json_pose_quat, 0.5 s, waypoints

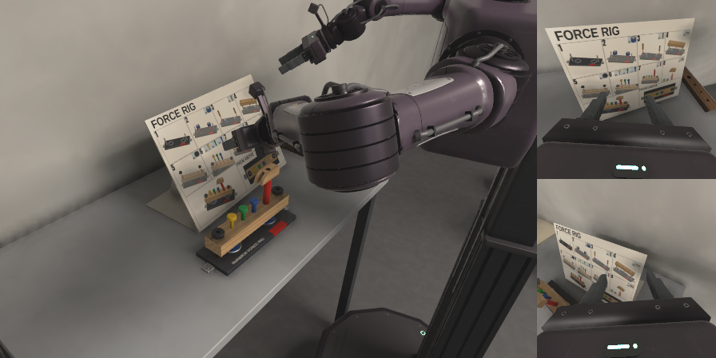R 524 -217 319, 77 28 -57, 34 -94 0, 70. L 507 101 229, 67 -47 -57, -57 -82 1, 70. Base. Camera 165 864 684, 28 -78 -55, -93 -37 5
{"right": {"position": [0.524, -0.217, 0.319], "rotation": [0.080, -0.874, -0.153, -0.455], "gripper": 0.070}, "left": {"position": [0.507, 0.101, 0.229], "rotation": [0.143, 0.846, -0.265, 0.440], "gripper": 0.070}, "base": [0.000, 0.000, 0.000]}

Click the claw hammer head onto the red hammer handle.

{"right": {"position": [0.524, -0.216, 0.319]}, "left": {"position": [0.521, 0.184, 0.242], "rotation": [0.074, 0.877, -0.133, 0.455]}}
